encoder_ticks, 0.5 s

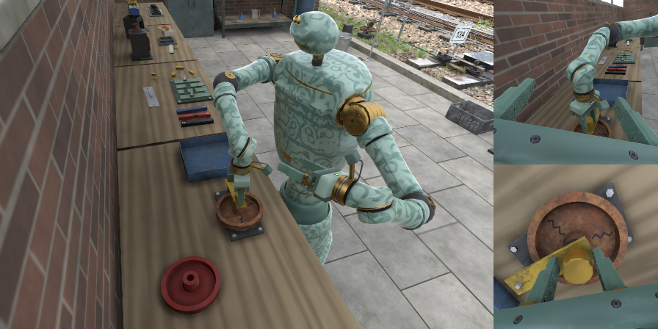R joints 105 -14 -109 66 -101 88 -100, 458 127 104, 0 -1 -100, 48 88 -1, 47. L joints 16 62 21 106 -65 91 -104, 419 324 363, 24 -97 -7, -90 -20 -40, 110. Torso joints 303. Base. Camera 855 754 842, -43 -65 -63, -85 53 4
3241,1884,806,2795,894,3055,910,47,2235,2748,2288,3255,1309,3080,863,110,303,0,0,2048

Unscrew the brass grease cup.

3208,1893,848,2793,829,3092,1603,47,2234,2748,2287,3254,1309,3081,861,110,304,0,0,2048
